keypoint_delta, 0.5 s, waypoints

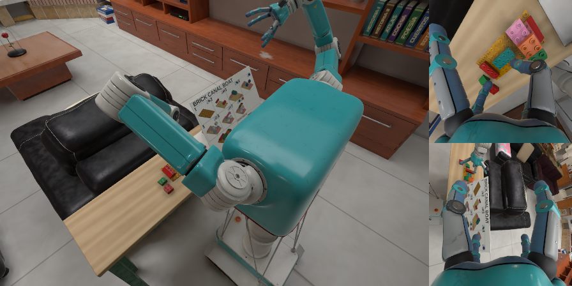R 160 354 912, -81 54 -21, -24 1 97, 126, tips 0 -73 123, 72 0 123, 0 72 123, -72 0 123. L -185 740 639, -3 100 6, 69 -3 72, 47, tips 0 30 123, 93 0 111, 0 -30 123, -90 0 113. Base. Camera 858, -1 74 67, 100 2 0

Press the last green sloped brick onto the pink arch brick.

R501500500500500500500500500r500500500 L476544366451488547453489533t500500500i502500498m500499500r497500497 B500500500
